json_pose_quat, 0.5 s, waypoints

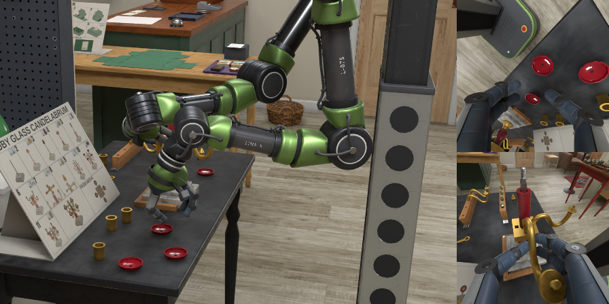R 486 -1 933, -25 -79 -56, -97 21 14, 4, tips 0 -12 144, 12 10 146, -12 9 147. L 377 268 855, -2 -39 -92, 77 58 -27, 37, tips 0 28 145, 12 -27 147, -12 -27 147. Base. Camera -24 1657 1491, 19 -93 -32, -98 -21 3
{"right": {"position": [0.486, -0.001, 0.933], "rotation": [0.403, 0.579, -0.666, 0.243], "gripper": 0.004, "thumb": [0.000, -0.012, 0.144], "index": [0.012, 0.010, 0.146], "middle": [-0.012, 0.009, 0.147]}, "left": {"position": [0.377, 0.268, 0.855], "rotation": [0.075, 0.418, 0.886, -0.186], "gripper": 0.037, "thumb": [0.000, 0.028, 0.145], "index": [0.012, -0.027, 0.147], "middle": [-0.012, -0.027, 0.147]}, "base": [0.000, 0.000, 0.000]}

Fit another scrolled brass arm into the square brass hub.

{"right": {"position": [0.485, -0.007, 0.927], "rotation": [0.406, 0.580, -0.668, 0.229], "gripper": 0.000, "thumb": [0.000, 0.003, 0.137], "index": [0.012, -0.002, 0.141], "middle": [-0.012, -0.004, 0.141]}, "left": {"position": [0.377, 0.268, 0.856], "thumb": [0.000, 0.027, 0.145]}}
